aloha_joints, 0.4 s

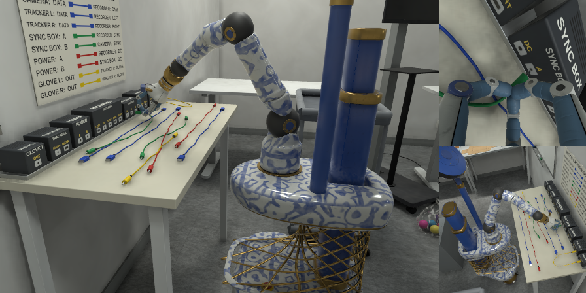R joints -25 24 -53 108 72 34 -14, 627 -121 833, 67 2 -74, 39 -86 33, 1, tips 0 -9 133, 5 3 130, -8 6 133. Torso joints 301. Base. Camera 74 1070 1156, 18 -92 -35, -98 -19 1
[-0.442, 0.426, -0.926, 1.884, 1.250, 0.593, -0.238, 0.01, 0.000, -0.009, 0.133, 0.005, 0.003, 0.130, -0.008, 0.006, 0.133, 0.301, 0.000, 0.000, 0.000]

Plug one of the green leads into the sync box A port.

[-0.417, 0.456, -0.910, 1.853, 1.268, 0.604, -0.241, 0.00, 0.000, -0.002, 0.127, -0.001, -0.001, 0.126, 0.000, 0.000, 0.125, 0.301, 0.000, 0.000, 0.000]
